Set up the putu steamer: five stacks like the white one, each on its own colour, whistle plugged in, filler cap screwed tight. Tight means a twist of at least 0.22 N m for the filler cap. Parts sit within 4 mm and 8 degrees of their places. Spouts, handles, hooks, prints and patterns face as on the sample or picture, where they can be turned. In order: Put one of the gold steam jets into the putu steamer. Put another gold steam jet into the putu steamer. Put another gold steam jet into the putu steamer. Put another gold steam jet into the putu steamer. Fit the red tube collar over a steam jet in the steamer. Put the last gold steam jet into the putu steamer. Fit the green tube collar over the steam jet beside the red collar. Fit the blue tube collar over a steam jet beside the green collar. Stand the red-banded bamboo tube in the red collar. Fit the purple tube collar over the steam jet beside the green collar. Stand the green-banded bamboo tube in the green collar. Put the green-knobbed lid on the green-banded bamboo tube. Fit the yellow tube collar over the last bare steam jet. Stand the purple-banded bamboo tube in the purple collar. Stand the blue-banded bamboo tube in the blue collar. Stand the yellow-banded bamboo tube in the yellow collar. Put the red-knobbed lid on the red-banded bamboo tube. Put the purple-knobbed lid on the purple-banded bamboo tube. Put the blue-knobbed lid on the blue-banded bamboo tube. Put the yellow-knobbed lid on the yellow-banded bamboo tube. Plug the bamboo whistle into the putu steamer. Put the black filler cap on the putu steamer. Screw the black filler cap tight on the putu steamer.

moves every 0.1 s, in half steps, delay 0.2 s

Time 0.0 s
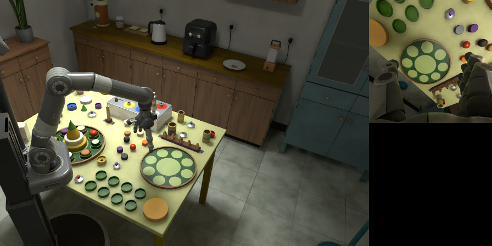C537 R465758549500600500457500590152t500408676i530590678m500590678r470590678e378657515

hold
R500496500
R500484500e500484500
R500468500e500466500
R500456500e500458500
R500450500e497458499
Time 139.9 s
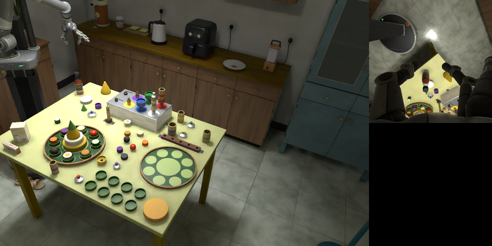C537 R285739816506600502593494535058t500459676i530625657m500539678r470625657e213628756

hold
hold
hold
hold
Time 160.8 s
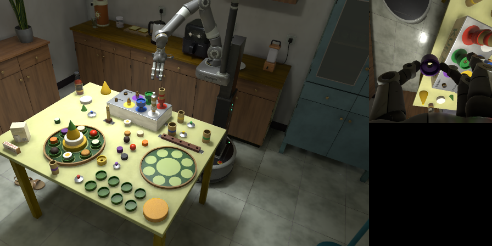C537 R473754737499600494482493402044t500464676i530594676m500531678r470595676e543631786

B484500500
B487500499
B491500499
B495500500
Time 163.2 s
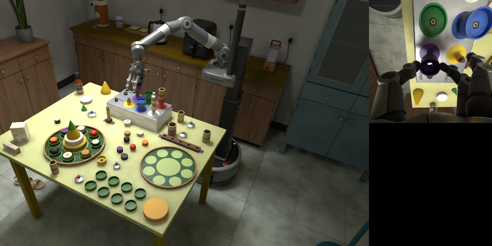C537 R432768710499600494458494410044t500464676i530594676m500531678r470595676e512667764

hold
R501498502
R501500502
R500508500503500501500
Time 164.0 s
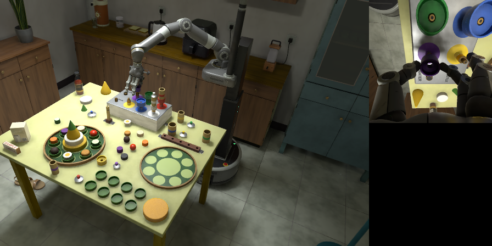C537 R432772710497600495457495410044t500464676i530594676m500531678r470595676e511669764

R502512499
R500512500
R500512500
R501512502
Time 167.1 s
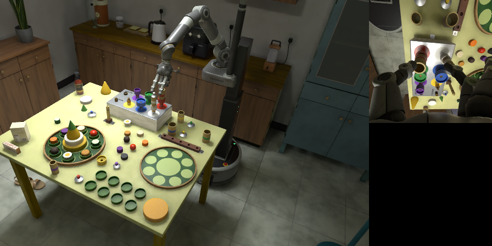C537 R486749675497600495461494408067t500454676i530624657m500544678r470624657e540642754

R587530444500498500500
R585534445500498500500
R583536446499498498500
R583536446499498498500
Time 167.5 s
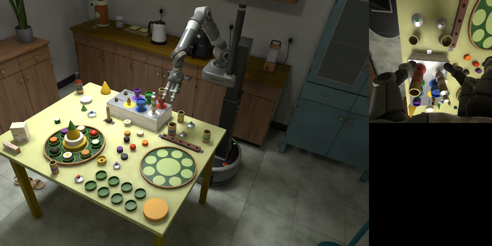C537 R506754662497600495462494408067t500454676i530624657m500544678r470625657e543642747

R584538447
R584542447498496501500
R581542446
R582544448
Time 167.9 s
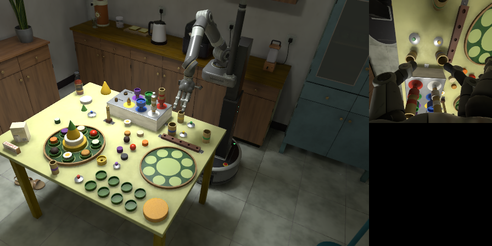C537 R524763650498600496463495407067t500454676i530624657m500544678r470625657e546645737

R581544446497498499500
R581544446
R580548449500498500500
R577550452500498500500
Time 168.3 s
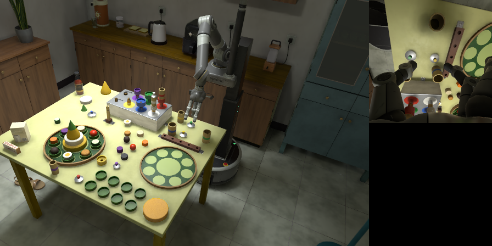C537 R543773638498600495465494407067t500454676i530624657m500544678r470625657e549651725

R563552459497498499500
R546552471
R528544483
R512532492
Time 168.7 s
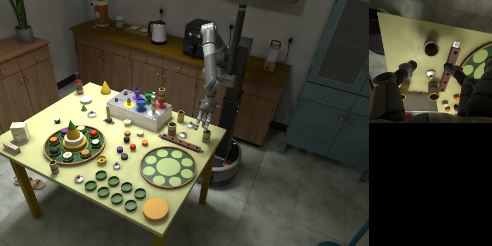C537 R559784627498600495466495406067t500454676i530624657m500544678r470625657e554659712

R504516498
hold
hold
hold
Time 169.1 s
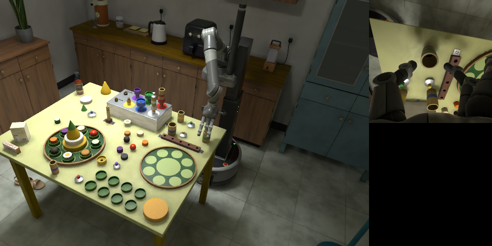C537 R563792625498600494466494406067t500454676i530624657m500544678r470625657e555664708

R500496500500496500500
R498494501500494500500
R498496501500492500500
R501500502500490500500
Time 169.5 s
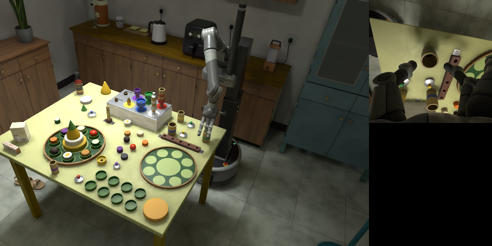C537 R563791625498600494467494406067t500454676i530624657m500544678r470625657e555664708

R500502500500490500500
R500504500500494500500
R500504500
hold
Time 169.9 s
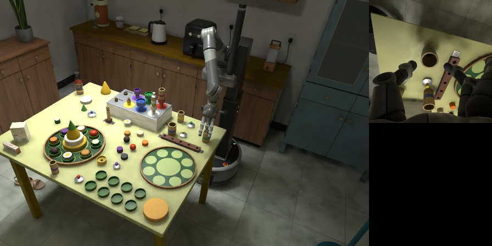C537 R563791625499600494474494404067t500454676i530624657m500544678r470625657e554664708

hold
hold
R501506502
R501516502
R500526500
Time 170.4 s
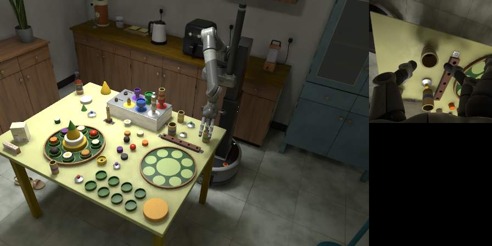C537 R563792625499600494475494403067t500454676i530624657m500544678r470625657e554664708

R500532500501498502500t500501500m500499500
R500532500t500504500i500498502m500494500r500498502
R500530500500500500500t500503500i500501500m500497500r500501500
R500522500t500505500m500495500
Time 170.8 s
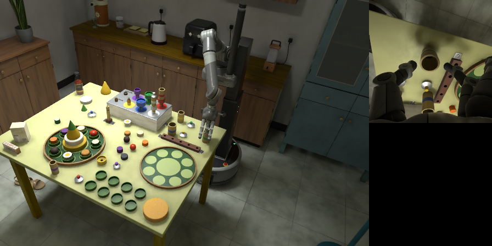C537 R563797625498600494475494403067t500454676i530624657m500544678r470625657e554667706

R501516502t500505500m500495500
R500508500t500505500
Rt500505500m500495500
Rt500505500m500495500
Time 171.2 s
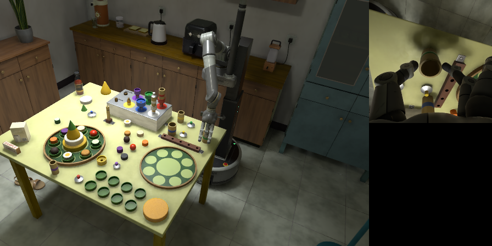C537 R563802625498600494475494403057t500458676i530625656m500538678r470625657e554670704

Rt500502500i500499501m500497500
Rt500504499i500497503m500492498r500498501
Rt500508498i500493506m500487496r500494505
R501496502i500491507m500486496r500491507
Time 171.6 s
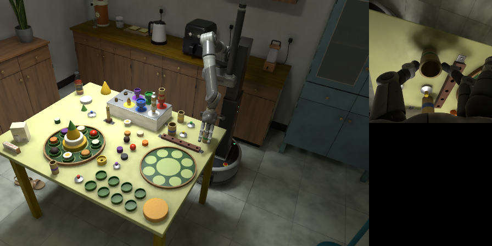C537 R563803625498600494475494403052t500461676i530625657m500536678r470624658e554670704

R499486503t500510498i500492507m500486497r500492506
R494470505i500492506r500495504
R479454516i500492506r500498501
R462442528i500492505e477462543
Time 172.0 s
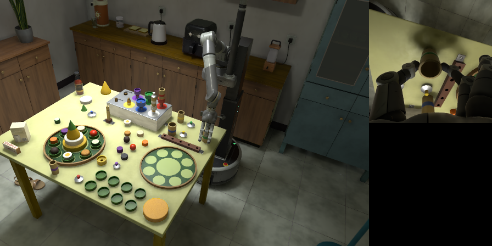C537 R562801625498600494475494403050t500462676i530616664m500535678r470609669e554669705

R446432537t500509498i500493505
R436428544i500494504r500495503
R435428546
R433430547i500500499r500494503
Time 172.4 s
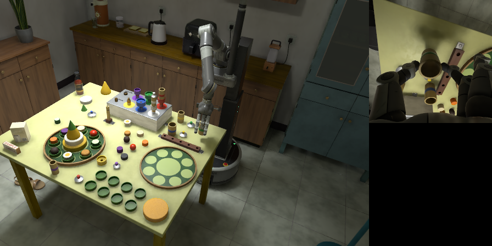C537 R553787631498600494475493403050t500462676i530607671m500535678r470608670e550661714

R432432548i500501499
R432434548i500499500r500497501
R432434548i500495503r500495502
R430434549
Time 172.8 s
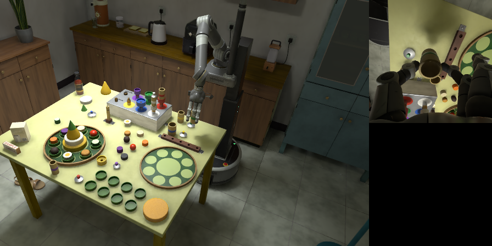C537 R538772642498600494475493403050t500462676i530605672m500535678r470601673e547651728

R430436549i500496502r500495502
R428436550
R428438550
R428440550i500498501
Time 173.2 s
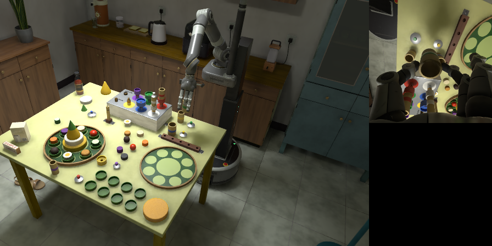C537 R522757653498600494475493403050t500462676i530599675m500535678r470596675e546643741

R426444550502498499500
R424446551
R421450555
R420452555
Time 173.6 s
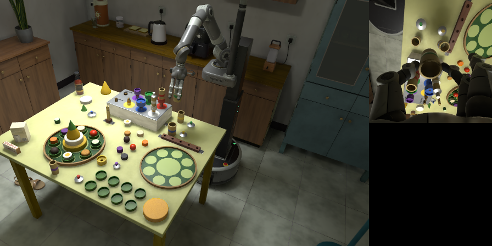C537 R506744664499600494476494403050t500462676i530598675m500535678r470595676e546639751

R419460558
R417468559
R414478558
R414490558
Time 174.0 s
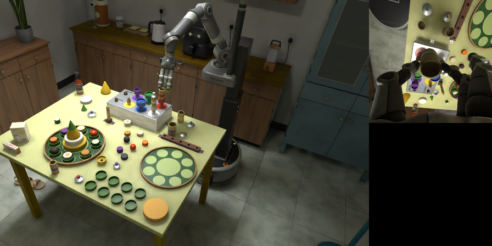C537 R488734677499600494476494403050t500462676i530597676m500535678r470595676e544638758

R416508557
R423526554
R432546548
R442562541
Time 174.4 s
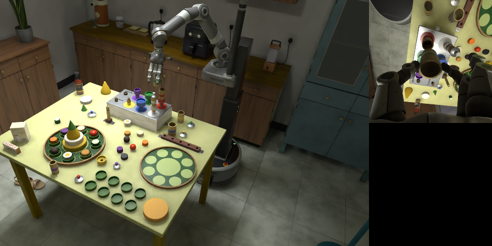C537 R469734689499600494476494403050t500462676i530597676m500535678r470595676e538641762

R455570531
R469570523
R482554514
R492534506e485512506
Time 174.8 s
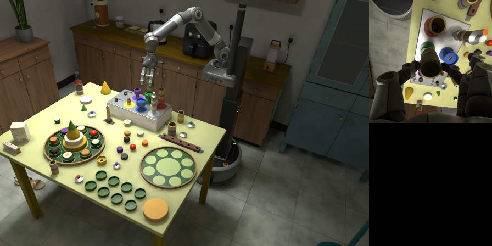C537 R457748698499600494476494403050t500462676i530597676m500535678r470595676e529648764

R499516503e492506506
hold
hold
hold
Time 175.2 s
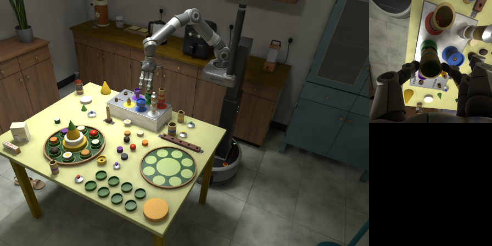C537 R455755699499600494476494403050t500462676i530597676m500535678r470595676e525651765

R499510498501498502500
R499518498
R502518499
R502514499
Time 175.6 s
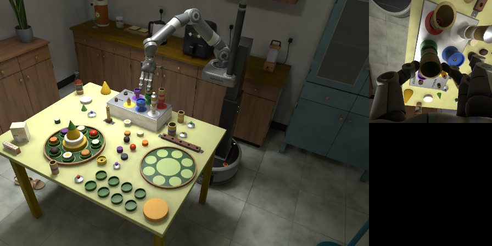C537 R455756699498600495477494403050t500462676i530597676m500535678r470595676e525651764

R500514500
R500514500
R502514499
R502512499
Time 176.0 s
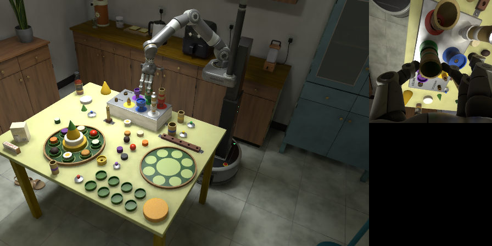C537 R455760699498600495477495403050t500462676i530597676m500535678r470595676e524652764

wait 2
Rt500507499m500490498
Rt500502500m500496500
R500498500t500499500m500501500
R502496499t500498500m500502500
R504484498t500497500m500503500
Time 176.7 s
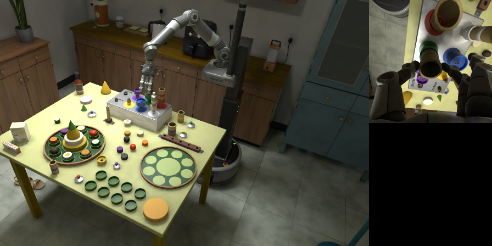C537 R455761699498600495477495403050t500462676i530597676m500535678r470595676e523653764

R510468498t500496500m500504500
R525454491500498500500t500493500i500513492m500507500r500514493
R541448484502494499500t500505500i500527481m500495500r500530481
R557452477502490499500t500512500m500488500
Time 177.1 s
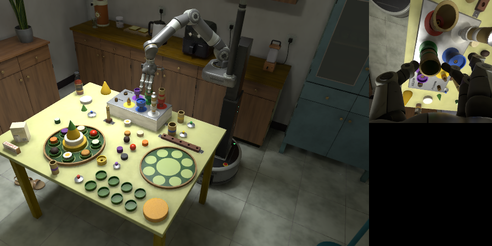C537 R456758698498600495477494403057t500459676i530597676m500538678r470595676e525651764

R571464473500490500500
R583486470500488500500t500508500m500498500
R590504467499486498500t500504499i500501500m500495499r500500499
R592522461499486498500t500503500i500501499m500496500r500500499
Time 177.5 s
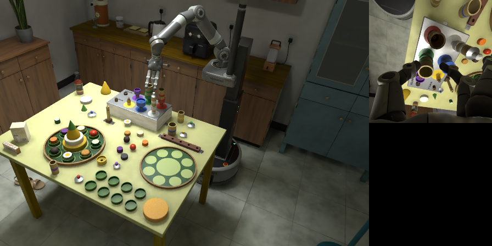C537 R468748693498600495483495402043t500465676i530622658m500531678r470624658e534644764

R593536463500486500500t500502499i500500501m500496499r500500499
R591546464500488500500t500506499i500497503m500493498r500497503
R586554466499488498500t500501500i500501499m500499500r500501500
R580560469499488498500t500503499i500499500m500495499r500499502
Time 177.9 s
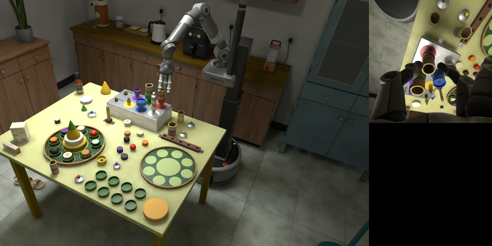C537 R489752685498600495494494400034t500470676i530623658m500527678r470624657e541639762

R578566470499488498500t500500501i500502498m500500501r500501499
R577568470499488498500t500504499i500498501m500495499r500499501
R573570472500488500500t500500501i500502498m500503501r500502498
R570574471498490501500
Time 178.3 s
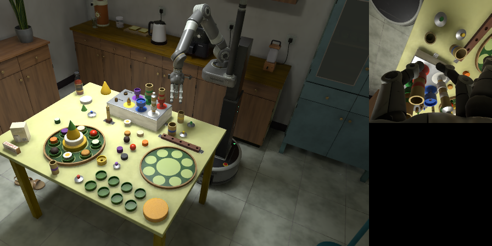C537 R507766678500600495503495400028t500472675i530623659m500523677r470623658e541641756

R568576472498490501500
R567578474499490498500r500502498
R564578476499490498500r500503497
R555574480498492501500
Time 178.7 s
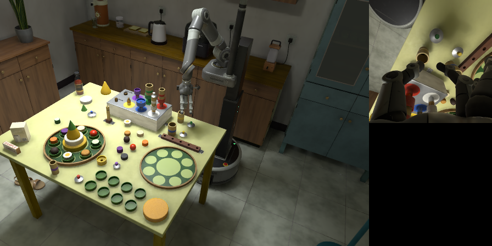C537 R523782671500600495511495401030t500472676i530624657m500525678r470623659e539646746

R543566483498494501500
R526550490498496501500
R510534498
R503518501
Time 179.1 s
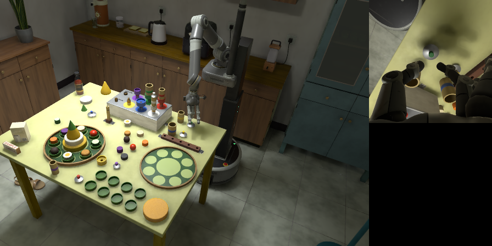C537 R536799667501600495517494402030t500472676i530624657m500526678r470622659e537653733

R500504500
hold
hold
R500508500
